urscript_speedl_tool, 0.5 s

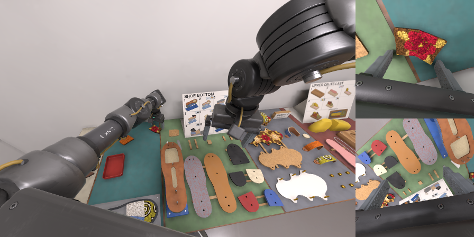R 150 316 222, 0 100 0, -98 0 22, 110. L -153 669 597, 0 100 0, -90 0 44, 86. Base. Camera 1488, 0 71 71, 100 0 0

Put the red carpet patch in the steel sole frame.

speedl(in_tool([0.000, 0.000, 0.000, 0.00, 0.00, 0.00]), a=5) # right
rq_move(0) # right
speedl(in_tool([0.000, 0.000, 0.001, 0.00, 0.00, 0.00]), a=5) # left
rq_move(110) # left
set_base([0.000, 0.000, 0.000])
